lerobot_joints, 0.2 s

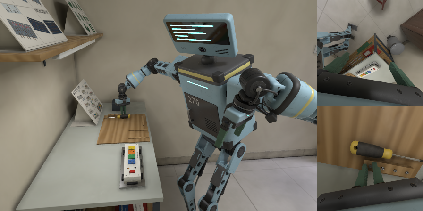R joints 65 95 -84 77 -76 54 -113, 271 -705 38, 1 1 -100, 100 1 1, 15. L joints 10 94 34 119 116 -99 -44, 340 402 363, 5 -25 -97, 98 18 0, 110. Torso joints 463. Base. Camera 881 819 715, -49 -79 -35, -85 52 2
{"right_j1.pos": 65.0, "right_j2.pos": 94.7, "right_j3.pos": -84.1, "right_j4.pos": 77.2, "right_j5.pos": -75.5, "right_j6.pos": 53.6, "right_j7.pos": -112.9, "right_grip.pos": 13, "left_j1.pos": 9.9, "left_j2.pos": 93.5, "left_j3.pos": 34.0, "left_j4.pos": 118.7, "left_j5.pos": 116.2, "left_j6.pos": -99.3, "left_j7.pos": -44.0, "left_grip.pos": 100, "t1.pos": 462.8, "forward.pos": 0.0, "left.pos": 0.0, "turn_left.pos": 0.0}

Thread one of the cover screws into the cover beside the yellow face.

{"right_j1.pos": 64.8, "right_j2.pos": 94.6, "right_j3.pos": -84.2, "right_j4.pos": 77.4, "right_j5.pos": -75.5, "right_j6.pos": 53.3, "right_j7.pos": -112.8, "right_grip.pos": 0, "left_j1.pos": 9.8, "left_j2.pos": 93.6, "left_j3.pos": 34.0, "left_j4.pos": 118.7, "left_j5.pos": 116.2, "left_j6.pos": -99.2, "left_j7.pos": -43.9, "left_grip.pos": 100, "t1.pos": 462.7, "forward.pos": 0.1, "left.pos": 0.1, "turn_left.pos": 0.0}
